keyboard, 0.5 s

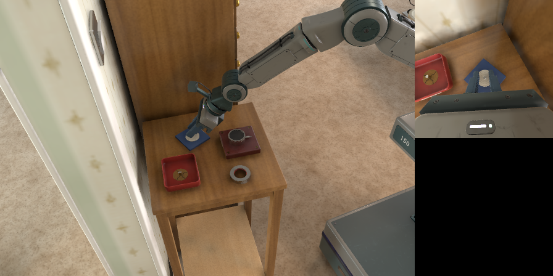R -108 853 852, -61 79 7, 11 0 99, 22. Camera 889, -5 72 69, 100 7 0

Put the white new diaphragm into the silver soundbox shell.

> f7
